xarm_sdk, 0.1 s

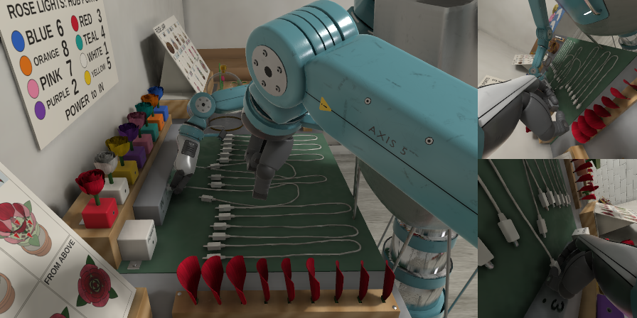R 578 -147 18, 47 -4 -88, -6 100 -7, 2, tips 21 35 106, 18 58 109, 7 45 63. L 378 220 259, 25 0 -97, 0 100 0, 8, tips 17 -30 106, 18 -63 108, 6 -44 74. Base. Camera 388 607 512, 3 -88 -48, -100 -1 -3
right.set_servo_cartesian([577.8, -147.3, 17.6, -175.5, 27.6, -174.8])
right.set_gripper_position(17)
right.move_thumb(21.2, 34.7, 106.4)
right.move_index(18.2, 57.7, 108.6)
right.move_middle(6.5, 45.5, 62.6)
left.set_servo_cartesian([377.9, 220.2, 259.1, -179.9, 14.3, -179.8])
left.set_gripper_position(73)
left.move_thumb(17.4, -30.1, 106.2)
left.move_index(18.1, -63.0, 107.7)
left.move_middle(6.3, -43.6, 74.3)
base.move(0.0, 0.0, 0.0)

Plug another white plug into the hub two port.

right.set_servo_cartesian([577.6, -148.4, 17.5, -175.5, 27.5, -174.8])
right.set_gripper_position(2)
right.move_thumb(21.0, 40.7, 103.4)
right.move_index(19.2, 51.8, 105.7)
right.move_middle(6.5, 45.6, 62.7)
left.set_servo_cartesian([377.6, 220.1, 259.3, -179.9, 14.3, -179.8])
left.set_gripper_position(77)
left.move_thumb(17.9, -29.3, 106.6)
left.move_index(17.5, -63.5, 107.8)
left.move_middle(6.3, -43.2, 74.3)
